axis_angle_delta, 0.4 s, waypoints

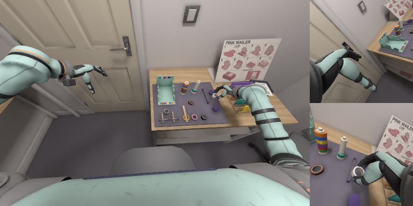R 464 -419 906, 9 35 -93, 96 -27 -1, 31, tips 13 18 104, 20 60 105, 5 62 105. L 425 220 1098, 3 -19 -98, -93 36 -10, 81, tips 13 10 103, 18 -89 104, 3 -90 105. Base. Camera 93 -5 1433, 53 -3 -84, -6 -100 0

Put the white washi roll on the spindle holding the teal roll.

right position: 9.9 6.4 4.6; rotation: -0.93 -0.37 -0.02 1.1; gripper: 1.6; thumb: 0.1 0.9 -0.2; index: 0.0 -0.4 -0.1; middle: 0.0 -0.5 -0.1
left position: 0.0 0.0 0.0
base: 0.0 0.0 0.0
